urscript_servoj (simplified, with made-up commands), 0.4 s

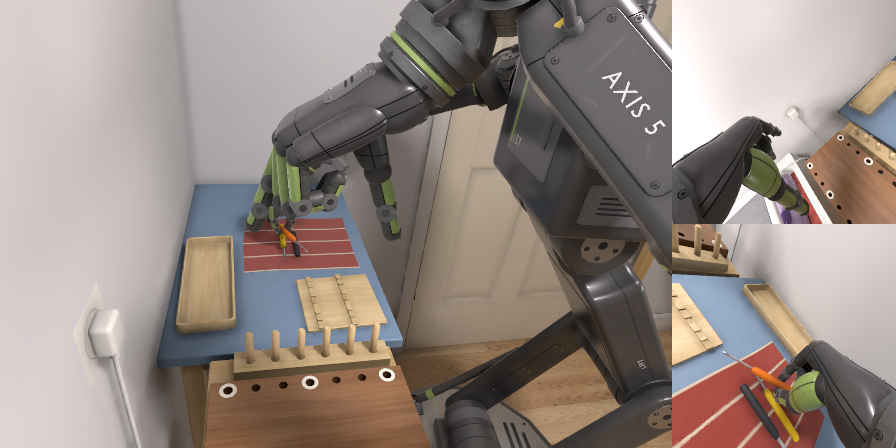R joints 50 46 -65 99 53 -53 16, 515 -157 59, 0 0 -100, 82 57 0, 0, tips 15 35 124, 16 56 126, 7 44 66, -10 41 59, -22 40 53. L joints 71 74 -33 117 79 -97 35, 424 355 377, 0 0 -100, -100 0 0, 72, tips 15 12 123, 15 -106 124, 6 -43 75, -10 -40 66, -22 -39 60. Torso joints 434. Base. Camera 423 676 565, -3 -86 -50, -100 -1 7
right: servoj([0.8748, 0.7969, -1.1307, 1.7315, 0.9270, -0.9315, 0.2830])
right: rq_move(254)
right: set_thumb([0.015, 0.035, 0.124])
right: set_index([0.016, 0.056, 0.126])
right: set_middle([0.007, 0.044, 0.066])
right: set_ring([-0.010, 0.041, 0.059])
right: set_little([-0.022, 0.040, 0.053])
left: servoj([1.2407, 1.2881, -0.5841, 2.0385, 1.3759, -1.7008, 0.6138])
left: rq_move(65)
left: set_thumb([0.015, 0.012, 0.123])
left: set_index([0.015, -0.106, 0.124])
left: set_middle([0.006, -0.043, 0.075])
left: set_ring([-0.010, -0.040, 0.066])
left: set_little([-0.022, -0.039, 0.060])
set_torso([0.434])
set_base([0.000, 0.000, 0.0000])

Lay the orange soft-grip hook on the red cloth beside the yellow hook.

right: servoj([0.8398, 0.7860, -1.0728, 1.7040, 0.7326, -1.0163, 0.5860])
right: set_thumb([0.015, 0.042, 0.123])
right: set_index([0.017, 0.049, 0.124])
right: set_middle([0.007, 0.044, 0.065])
right: set_little([-0.021, 0.040, 0.054])
left: rq_move(66)
left: set_index([0.016, -0.106, 0.124])
